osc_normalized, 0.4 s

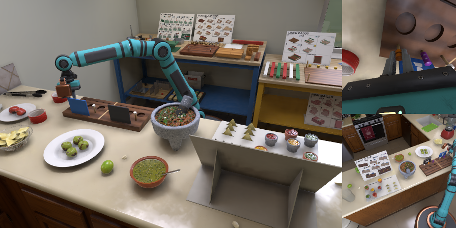R 814 -276 72, 13 16 -98, -79 62 0, 15. Base. Camera 1301 983 738, -60 -59 -54, -68 73 -5

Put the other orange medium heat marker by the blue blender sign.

[0.000, 0.000, 0.002, 0.000, 0.000, 0.000, 0.00, 0.000, 0.000, 0.000]
